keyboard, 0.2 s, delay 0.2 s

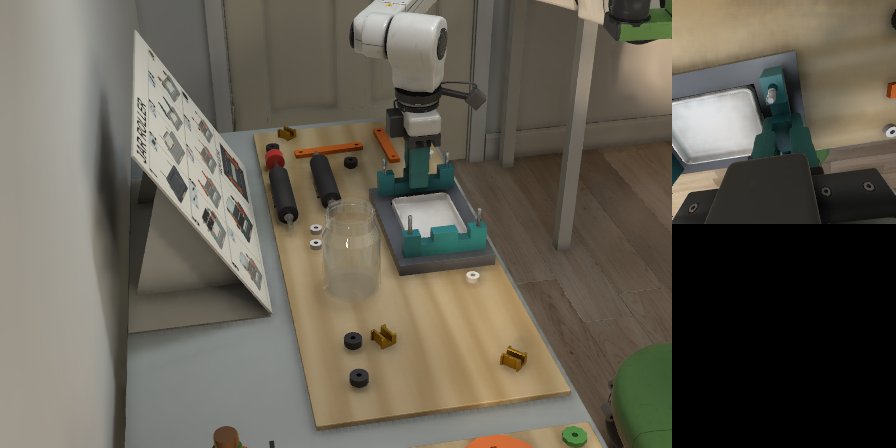R 107 740 1302, 0 100 0, -17 0 99, 17. Base. Camera 796, -1 54 84, 100 3 0

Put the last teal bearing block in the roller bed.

> z15
